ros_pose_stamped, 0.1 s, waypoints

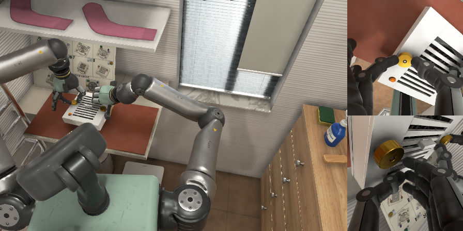R 574 133 126, 47 64 -61, -31 76 57, 0, tips 0 -8 144, 23 5 147, 0 6 148, -23 1 146. L 551 237 124, 0 0 -100, 28 -96 0, 17, tips 0 18 144, 23 -78 145, 0 -17 146, -23 -80 144. Base. Camera -184 -181 944, 63 -1 -77, 2 -100 2
right_pose: {position: {x: 0.5737, y: 0.1333, z: 0.1261}, orientation: {x: -0.063, y: 0.894, z: 0.340, w: 0.286}}
right_gripper: {position: 0.0000}
right_thumb: {thumb_x: 0.0000, thumb_y: -0.0084, thumb_z: 0.1441}
right_index: {index_x: 0.0230, index_y: 0.0053, index_z: 0.1472}
right_middle: {middle_x: 0.0000, middle_y: 0.0059, middle_z: 0.1476}
right_ring: {ring_x: -0.0230, ring_y: 0.0011, ring_z: 0.1458}
left_pose: {position: {x: 0.5506, y: 0.2366, z: 0.1239}, orientation: {x: -0.990, y: -0.142, z: 0.001, w: 0.002}}
left_gripper: {position: 0.0174}
left_thumb: {thumb_x: 0.0000, thumb_y: 0.0182, thumb_z: 0.1437}
left_index: {index_x: 0.0230, index_y: -0.0780, index_z: 0.1446}
left_middle: {middle_x: 0.0000, middle_y: -0.0169, middle_z: 0.1457}
left_ring: {ring_x: -0.0230, ring_y: -0.0795, ring_z: 0.1445}
base: {forward: 0.0000, left: 0.0000, turn_left: 0.000}

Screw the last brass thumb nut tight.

right_pose: {position: {x: 0.5738, y: 0.1340, z: 0.1202}, orientation: {x: -0.060, y: 0.896, z: 0.335, w: 0.286}}
right_thumb: {thumb_x: 0.0000, thumb_y: -0.0059, thumb_z: 0.1434}
right_index: {index_x: 0.0230, index_y: 0.0016, index_z: 0.1457}
right_middle: {middle_x: 0.0000, middle_y: 0.0027, middle_z: 0.1465}
right_ring: {ring_x: -0.0230, ring_y: 0.0016, ring_z: 0.1457}
left_pose: {position: {x: 0.5518, y: 0.2367, z: 0.1240}, orientation: {x: -0.991, y: -0.130, z: 0.000, w: 0.000}}
left_gripper: {position: 0.0028}
left_thumb: {thumb_x: 0.0000, thumb_y: -0.0078, thumb_z: 0.1307}
left_index: {index_x: 0.0230, index_y: -0.0777, index_z: 0.1446}
left_middle: {middle_x: 0.0000, middle_y: 0.0221, middle_z: 0.1217}
left_ring: {ring_x: -0.0230, ring_y: -0.0788, ring_z: 0.1448}
base: {forward: -0.0003, left: -0.0001, turn_left: 0.000}
